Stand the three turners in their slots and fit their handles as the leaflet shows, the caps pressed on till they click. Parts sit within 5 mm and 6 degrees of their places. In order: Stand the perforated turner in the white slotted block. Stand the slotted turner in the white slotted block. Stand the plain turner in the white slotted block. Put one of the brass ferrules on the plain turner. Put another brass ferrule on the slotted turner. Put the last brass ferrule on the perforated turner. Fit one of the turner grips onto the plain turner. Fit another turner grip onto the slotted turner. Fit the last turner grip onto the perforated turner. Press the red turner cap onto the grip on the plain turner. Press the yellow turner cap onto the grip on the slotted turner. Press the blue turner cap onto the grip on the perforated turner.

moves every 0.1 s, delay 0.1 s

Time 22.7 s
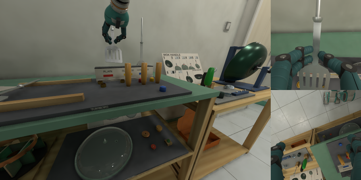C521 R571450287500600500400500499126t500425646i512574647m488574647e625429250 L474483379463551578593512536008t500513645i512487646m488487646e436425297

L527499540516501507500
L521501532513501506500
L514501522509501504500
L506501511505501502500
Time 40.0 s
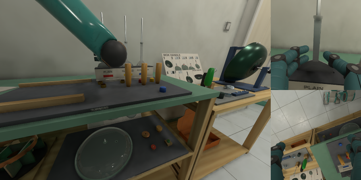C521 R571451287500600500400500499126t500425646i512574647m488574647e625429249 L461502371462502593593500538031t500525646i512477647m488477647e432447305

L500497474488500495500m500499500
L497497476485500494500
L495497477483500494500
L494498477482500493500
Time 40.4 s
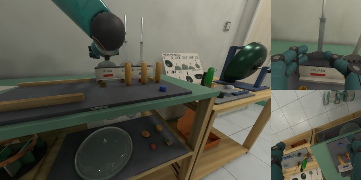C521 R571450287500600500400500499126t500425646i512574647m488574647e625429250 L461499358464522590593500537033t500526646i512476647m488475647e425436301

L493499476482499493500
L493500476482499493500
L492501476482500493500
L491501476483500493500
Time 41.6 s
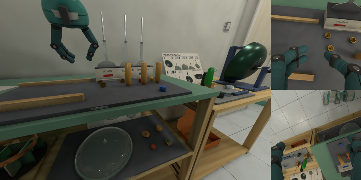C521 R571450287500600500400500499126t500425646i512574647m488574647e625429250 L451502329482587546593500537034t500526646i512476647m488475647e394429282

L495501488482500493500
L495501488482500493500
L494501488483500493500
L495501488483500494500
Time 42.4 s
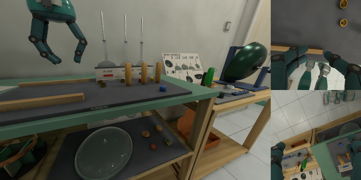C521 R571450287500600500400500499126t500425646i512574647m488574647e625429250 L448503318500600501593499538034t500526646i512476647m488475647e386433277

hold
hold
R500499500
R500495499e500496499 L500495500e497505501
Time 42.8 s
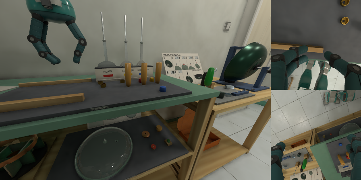C521 R571450287500600500400500499126t500425646i512574647m488574647e625429250 L448503318500600500593500538034t500526646i512476647m488475647e386433278

R500488499501500500500e500489498 L500487500501500500500e494506502
R500480499e500481497 L499479501e495500501
R500474498e499477498 L500473500501500499500e496494500
R500472498501500500500e498474497 L500471500e498491499
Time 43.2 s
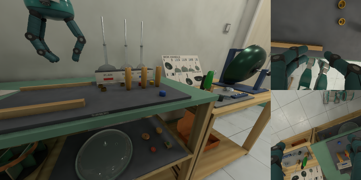C521 R571449285500600501400500499126t500425646i512574647m488574647e625429248 L448501317500600501593499538034t500526646i512476647m488475647e384440277

R500473499e498474496 L500473500501500500500e500488499
R500477499e499476496 L501477500e502486498
R501479499e499478497 L500479499e502485497
R501478499e499478496 L500478499e502484496
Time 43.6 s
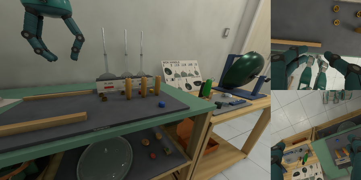C521 R571449283500600502400500499126t500425646i512574647m488574647e624430245 L448501316500600502593499538034t500526646i512476647m488475647e385446275

R500480499e499479497 L500479500e503485496
R500481500e498479497 L500481500e504487495
R500483502e498481497 L500484500e505488494
R500490503499500500500e498484497 L500492500499500500500e506492494
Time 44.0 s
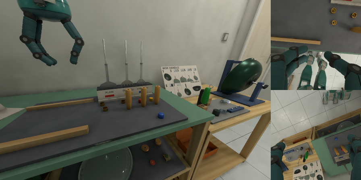C521 R571452282500600502400500499126t500425646i512574647m488574647e624433242 L448504314500600502593499538034t500526646i512476647m488475647e386452272

R500499504498500500500e498491500 L500501501498500500500e505503498
R500503504 L500505501498500500500e503508502
hold
hold
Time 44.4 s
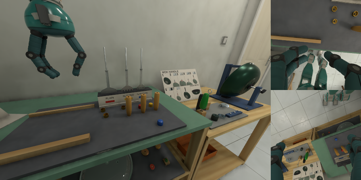C521 R571459283500600499400500499126t500425646i512574647m488574647e623436242 L448512314500600499593500538034t500526646i512476647m488475647e388458271

L500496500
hold
B501498500
B503495500
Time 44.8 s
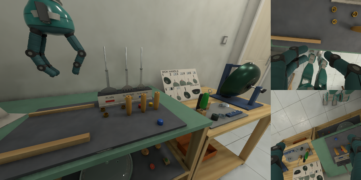C521 R571458283500600500400500499126t500425646i512574647m488574647e623436242 L448511314500600500593500538034t500526646i512476647m488475647e388458271

B506490499
B509485498
B512480498
B515476498
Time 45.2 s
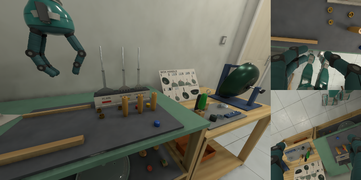C521 R571458283500600500400500499126t500425646i512574647m488574647e623436242 L448511314500600500593500538034t500526646i512476647m488475647e388458271

B517472498
B519469497
L501499500 B520467497
R501500500 B521465496
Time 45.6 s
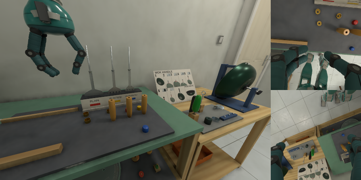C521 R571458283500600500400500499126t500425646i512574647m488574647e623436242 L448511314500600500593500538034t500526646i512476647m488475647e388458271

B522464496
B523463496
B523463497
B522463497
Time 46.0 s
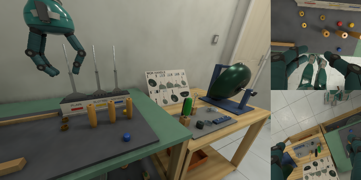C521 R571458283500600500400500499126t500425646i512574647m488574647e621436241 L448511314500600500593500538034t500526646i512476647m488475647e386458269

B521465497
B520467496
B519469497
B517472497
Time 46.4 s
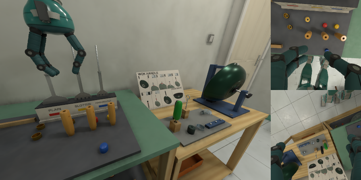C521 R571458283500600500400500499126t500425646i512574647m488574647e623436242 L448510314500600500593500538034t500526646i512476647m488475647e388458271

B515476498
B513480498
B510484498
B507489499
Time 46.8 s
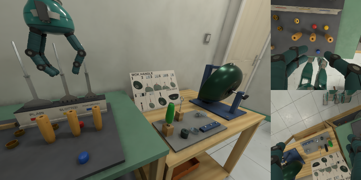C521 R571458283500600500400500499126t500425646i512574647m488574647e623436242 L448511314500600500593500538034t500526646i512476647m488475647e388458270

B504494500
hold
hold
hold
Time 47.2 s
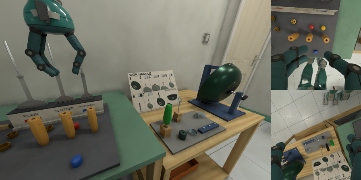C521 R571458283500600500400500499126t500425646i512574647m488574647e623436242 L448511314500600500593500538034t500526646i512476647m488475647e388458271

hold
hold
L493504499
L483510497
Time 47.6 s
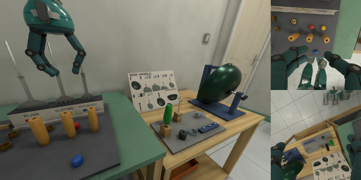C521 R571458283500600500400500499126t500425646i512574647m488574647e623436242 L447511314500600500593500538034t500526646i512476647m488475647e387458270

L473516494
L465520493
L461523492
L459525492
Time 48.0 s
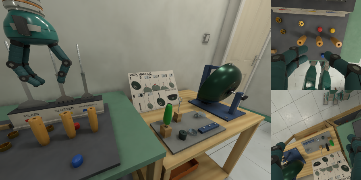C521 R571458283500600500400500499126t500425646i512574647m488574647e623436242 L433519311500600500593500538034t500526646i512476647m488475647e378461261

L459525492
L459524492
L459524491
L459525491
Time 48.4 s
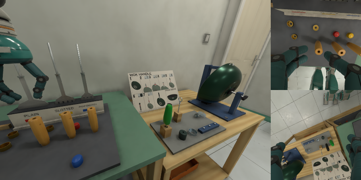C521 R571458283500600500400500499126t500425646i512574647m488574647e623436242 L417529308500600500593500538034t500526646i512476647m488475647e371462252

L459525491
L459525492
L460525494e492499482
L463527497e495499488
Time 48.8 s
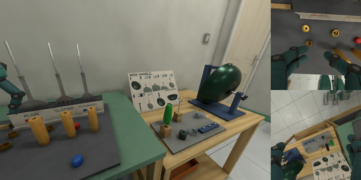C521 R571458283500600500400500499126t500425646i512574647m488574647e623436242 L399540304500600500593500537034t500526646i512476647m488475647e365463242

L472529507e499508500
L483529515
L494524517
L499515514
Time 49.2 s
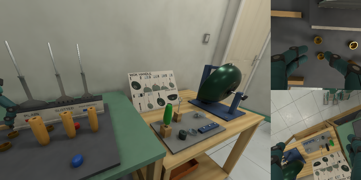C521 R571458283500600500400500499126t500425646i512574647m488574647e623436242 L389553308500600499593500537034t500526646i512475647m488475647e365468243

L501507508
L501503503
hold
hold
hold
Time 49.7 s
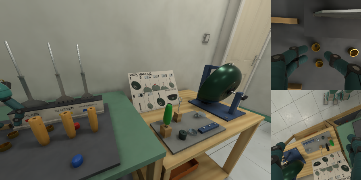C521 R571458283500600500400500499126t500425646i512574647m488574647e623436242 L389555311500600500593500537034t500526646i512475647m488475647e366470245

L500510501
L500520501
L500524501
L500521501
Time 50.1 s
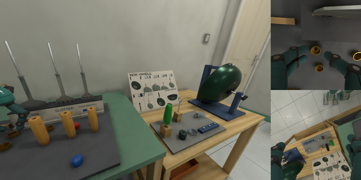C521 R571458283500600500400500499126t500425646i512574647m488574647e623436242 L389562311500600500593500537034t500526646i512475647m488475647e367473247

L501513500
hold
Li500499500
Lt500495500i500504500m500504500
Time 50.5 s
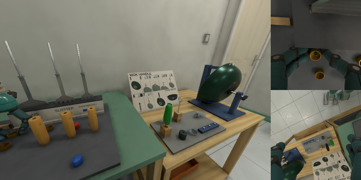C521 R571458283500600500400500499126t500425646i512574647m488574647e623436242 L389565311500600500593500537034t500526646i512475647m488475647e367475247

Li500505500m500505500
Lt500494500m500505500
Lt500494500i500505500m500505500
Lt500494500i500505500m500505500
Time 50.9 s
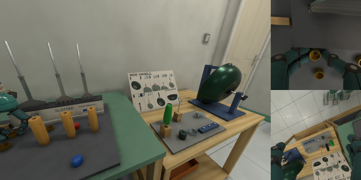C521 R571458283500600500400500499126t500425646i512574647m488574647e623436242 L389565311500600500593500537023t500520646i512480647m488480647e367475247

Lt500494500i500505500m500505500
Lt500494500i500505500m500505500
Lt500499500i500505500m500501500
Lt500495498i500503499m500503499
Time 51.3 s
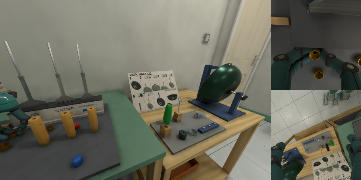C521 R571458283500600500400500499126t500425646i512574647m488574647e623436242 L389565311500600500593500537016t500517647i512484647m488483647e367475247

Lt500489495i500507497m500508497
Lt500483492i500511495m500512495
Lt500483492i500511495m500513495
Li500512495
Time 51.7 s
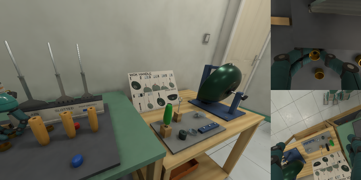C521 R571458283500600500400500499126t500425646i512574647m488574647e623436242 L389565311500600500593500537013t500515645i512485646m488484646e367475247

hold
hold
L499491500
L498479500
L495465500
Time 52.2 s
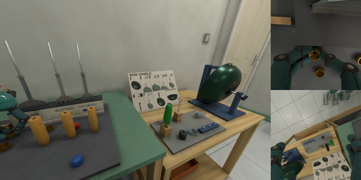C521 R571458283500600500400500499126t500425646i512574647m488574647e623436242 L389561311500600500593500537013t500515645i512485646m488484646e367473246

L492456498
L491450499
L493449500
L498449501
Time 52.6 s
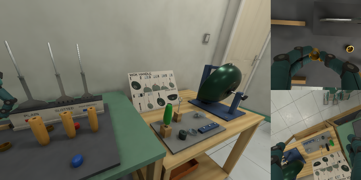C521 R571458283500600500400500499126t500425646i512574647m488574647e623436242 L385540311500600500593500538013t500515645i512485646m488484646e365464241

L502449501
L507449502e503481499
L510449503e504484502
L514450504e505488506
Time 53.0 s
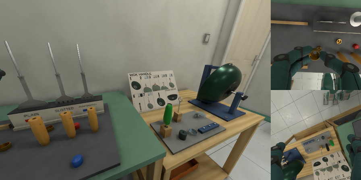C521 R571458283500600501400500499126t500425646i512574647m488574647e623436242 L388518311500600500593500538013t500515645i512485646m488484646e366457240

L517453506
L515453512
L512452517
L507456522
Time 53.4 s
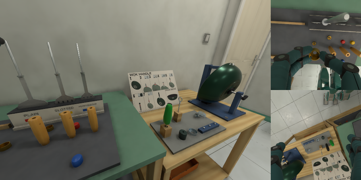C521 R571457283500600501400500499126t500425646i512574647m488574647e623435242 L394497316500600500593500538013t500515645i512485646m488484646e370452247

L503461526
L501472524
L499482518
L499491509
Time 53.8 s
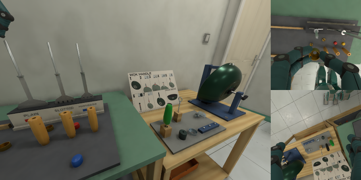C521 R571458283500600500400500499126t500425646i512574647m488574647e623436242 L395484326500600499593500538013t500515645i512485646m488484646e378450258

L499497503
L499500501
hold
hold
hold
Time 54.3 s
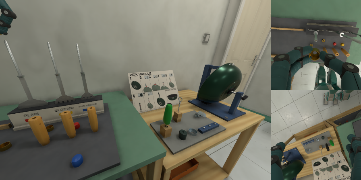C521 R571457283500600500400500499126t500425646i512574647m488574647e623436242 L394483327500600500593500538013t500515645i512485646m488484646e378449259

L498501507501501502500
L496503514501501503500
L496505515
L497507511500499502500
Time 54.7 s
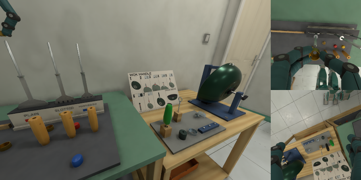C521 R571457283500600500400500499126t500425646i512574647m488574647e623436242 L393484331498600500593502537013t500515645i512485646m488484646e381450262

L498509506
L499509502t500485494
hold
hold
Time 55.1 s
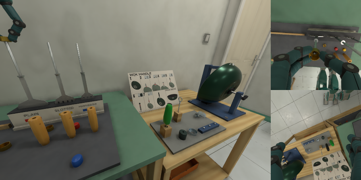C521 R571457283500600500400500499126t500425646i512574647m488574647e623436242 L392487333496600500593504538013t500515645i512485646m488484646e382451263

L500500500
hold
L500502500
L500508500
L500516500
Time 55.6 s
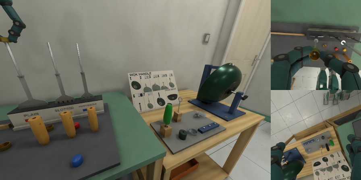C521 R571457283500600500400500499126t500425646i512574647m488574647e623436242 L392487333496600500593504538013t500515645i512485646m488484646e381451263

L500525500
L500533500
L500536500
L500536501
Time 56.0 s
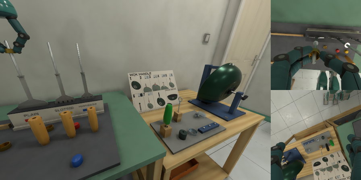C521 R571458283500600500400500499126t500425646i512574647m488574647e623436242 L392500333496600500593504538013t500515645i512485646m488484646e378457261

L500529501
L500521500t500489496i500509497m500510497e497505496
L500511500t500496499i500503499m500503499e498501496
Lt500501500i500499500m500499500e500498499
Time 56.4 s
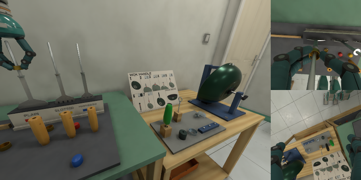C521 R571458283500600501400500499126t500425646i512574647m488574647e623436242 L392511332496600501593504538014t500515645i512485646m488484646e377460260

Lt500502500i500498500m500498500
Lt500503500i500497500m500497500
Lt500504500i500496500m500496500
Lt500508500i500493500m500492500
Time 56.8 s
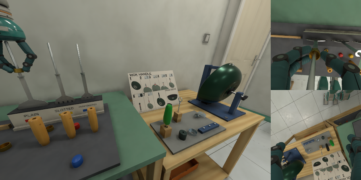C521 R571458283500600500400500499126t500425646i512574647m488574647e623436242 L392511333496600500593504538020t500519646i512482647m488481647e377459260

Lm500494500
hold
Li500498500m500499500
hold
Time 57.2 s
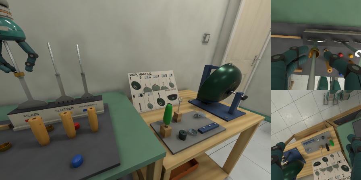C521 R571458283500600500400500499126t500425646i512574647m488574647e623436242 L392511333496600501593503538034t500526646i512476647m488475647e377459260

hold
L501491499
L502482497
L504476490
L507478481
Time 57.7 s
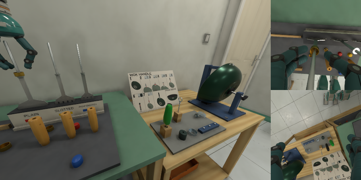C521 R571458283500600500400500499126t500425646i512574647m488574647e623436242 L393508332496600501593503538034t500526646i512475647m488475647e377458260

L510490472
L512503466
L511518464500500499500
L509530465
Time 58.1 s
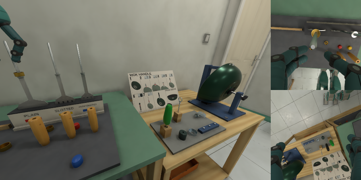C521 R571458283500600500400500499126t500425646i512574647m488574647e623436242 L397503321496600501593504538034t500526646i512475647m488475647e372455252

L507537468
L505540472499500499500
L502543476499500498500
L499545480
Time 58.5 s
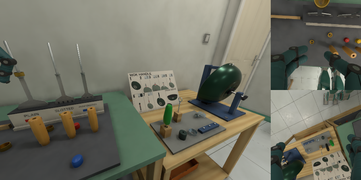C521 R571458283500600500400500499126t500425646i512574647m488574647e623436242 L401520306497600501593503537034t500526646i512475647m488475647e365458240

L496547486
L494548491500500498500
L493548495
L492545498500500499500e500512504
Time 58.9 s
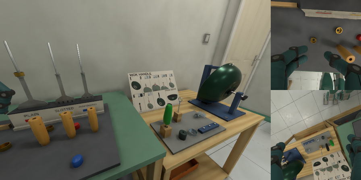C521 R571458283500600500400500499126t500425646i512574647m488574647e623436242 L399538300499600500593501537034t500526646i512475647m488475647e364461238

L495535500
L498523501
L499513500500500500500
L500505500
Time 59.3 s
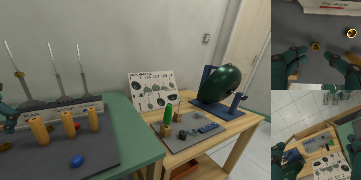C521 R571458283500600500400500499126t500425646i512574647m488574647e623436242 L397555300500600500593500537034t500526646i512475647m488475647e364467240

hold
hold
L500510499
L500521499
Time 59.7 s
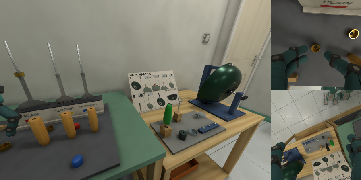C521 R571458283500600500400500499126t500425646i512574647m488574647e623436242 L397555300500600500593500537034t500526646i512475647m488475647e364467240

L500525499
L500521500
L500512500
hold
